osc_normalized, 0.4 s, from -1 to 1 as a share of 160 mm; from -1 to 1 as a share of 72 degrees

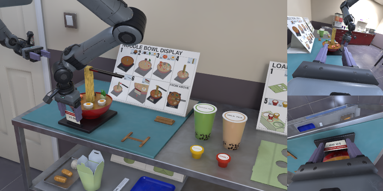R 233 -39 939, 18 12 -98, -28 96 7, 69. L 338 330 1086, 3 -100 0, -100 -3 0, 46. Base. Camera -413 -1083 1556, 65 64 -40, 70 -71 1

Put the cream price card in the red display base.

[0.027, 0.008, -0.030, 0.000, 0.000, 0.000, -0.25, 0.000, 0.000, 0.000, 0.000, 0.000, 0.000, 0.01, 0.000, 0.000, 0.000]
